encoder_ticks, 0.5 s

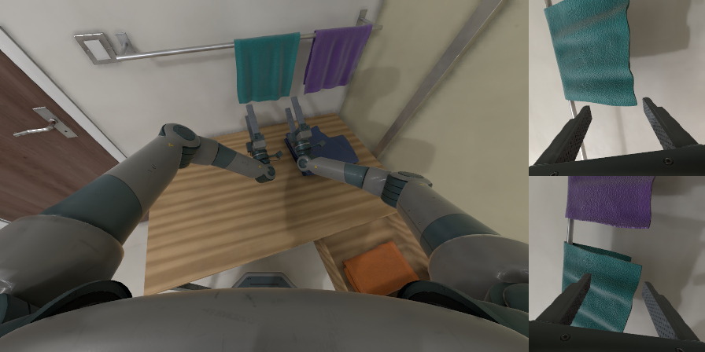R joints 52 27 -85 75 -86 -60 53, 817 -115 1036, 83 26 50, 48 15 -87, 83. L joints 72 4 -127 75 -30 -115 34, 762 64 1036, 83 26 50, 48 15 -87, 83. Torso joints 768. Base. Head 0 54. Camera 129 -1 1482, 58 0 -82, 0 -100 0
2641,2357,1082,2897,1067,1364,2647,83,2871,2091,598,2898,1709,741,2440,83,768,0,0,2048,2049,2668

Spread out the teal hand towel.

2666,2253,1067,2679,986,1305,2788,83,2819,2095,669,2769,1596,815,2441,83,768,0,0,2048,2049,2667
